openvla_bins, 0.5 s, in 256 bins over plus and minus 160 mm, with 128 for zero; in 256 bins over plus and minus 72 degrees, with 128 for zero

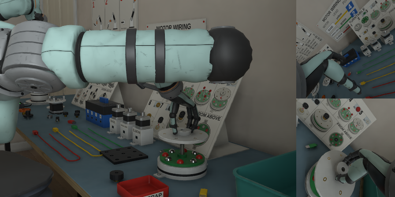R 96 84 879, 0 99 16, 84 -8 53, 36, tips 13 13 105, 19 61 105, 4 61 105. L -337 -155 1165, 0 99 15, -64 11 -76, 81, tips 13 10 103, 18 -89 104, 3 -90 105. Base. Camera 339, 0 -99 -16

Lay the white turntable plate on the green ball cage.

128 134 128 128 128 128 66 128 128 128 128 128 128 128 128 128 128 128 128 128 128 128 255 128 128 128 128 128 128 128 128 128 128 128 128
